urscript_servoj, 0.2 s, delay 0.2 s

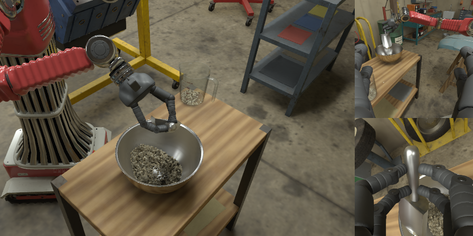R joints 26 82 -8 101 -138 68 -4, 564 -671 279, 66 -49 -57, -75 -48 -46, 12, tips 19 -15 144, 18 13 144, -18 12 144, -18 -11 144. L joints 60 20 -17 91 -61 86 -132, 499 43 416, -26 -96 -7, -97 26 0, 126, tips 18 74 147, 18 -74 147, -18 -74 147, -18 74 147. Torso joints 388. Camera 513 -1221 828, 10 72 -69, 100 -8 6
servoj([0.4615, 1.4225, -0.1409, 1.7567, -2.4005, 1.1816, -0.0778]) # right
rq_move(230) # right
set_thumb([0.019, -0.015, 0.144]) # right
set_index([0.018, 0.013, 0.144]) # right
set_middle([-0.018, 0.012, 0.144]) # right
set_ring([-0.018, -0.011, 0.144]) # right
servoj([1.0517, 0.3450, -0.2993, 1.5897, -1.0608, 1.5060, -2.2978]) # left
rq_move(0) # left
set_thumb([0.018, 0.074, 0.147]) # left
set_index([0.018, -0.074, 0.147]) # left
set_middle([-0.018, -0.074, 0.147]) # left
set_ring([-0.018, 0.074, 0.147]) # left
set_torso([0.388])

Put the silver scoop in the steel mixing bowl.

servoj([0.2571, 1.4391, -0.1355, 1.6950, -2.4069, 1.0603, 0.0680]) # right
rq_move(255) # right
set_thumb([0.018, 0.014, 0.128]) # right
set_index([0.018, -0.029, 0.113]) # right
set_middle([-0.019, -0.030, 0.110]) # right
set_ring([-0.019, 0.026, 0.118]) # right
